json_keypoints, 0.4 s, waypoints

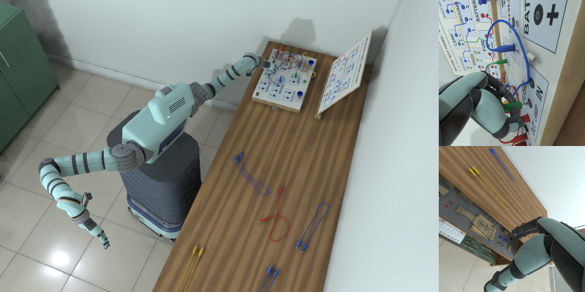R 244 -552 191, -1 -15 -99, 100 -1 -1, 81, tips 13 -10 103, 18 89 104, 3 90 105. L 217 779 52, -15 73 -66, -96 -27 -7, 1, tips 13 -28 90, 16 -46 92, 5 -38 52. Base. Camera 973 -720 1621, -35 46 -82, 80 60 -1
{"right": {"points": [245.6, -534.5, 309.2, 193.6, -551.7, 191.2, 294.2, -552.7, 189.9], "thumb": [12.6, -10.4, 103.3], "index": [17.8, 89.0, 104.3], "middle": [3.4, 89.6, 105.3]}, "left": {"points": [235.1, 691.0, 131.3, 206.7, 776.1, 50.9, 227.3, 781.8, 52.5], "thumb": [13.0, -28.0, 90.2], "index": [15.6, -46.0, 91.8], "middle": [5.3, -37.9, 52.5]}, "base": [0.0, 0.0, 0.000]}

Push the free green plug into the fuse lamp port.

{"right": {"points": [245.5, -533.6, 310.0, 193.5, -550.8, 191.9, 294.1, -551.8, 190.7]}, "left": {"points": [234.6, 692.4, 131.0, 206.7, 777.2, 50.2, 225.9, 782.5, 51.6], "thumb": [18.3, -49.7, 75.2], "index": [20.6, -25.8, 75.7], "middle": [5.3, -37.9, 52.6]}, "base": [0.0, -0.1, 0.000]}
